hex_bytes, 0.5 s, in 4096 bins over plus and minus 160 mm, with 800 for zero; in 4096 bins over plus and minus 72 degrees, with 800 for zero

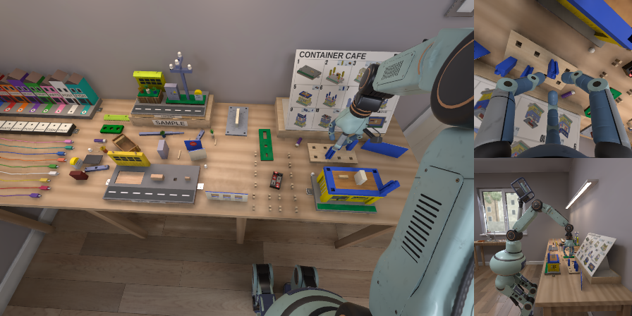R 358 575 433, 0 100 0, -100 0 5, 31, tips 0 -23 147, 21 12 146, -21 11 147. Base. Camera 1448, 0 84 54, 100 0 0

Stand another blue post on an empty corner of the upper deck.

7FA7E9968800800800C84800800800800800800800800800800800800
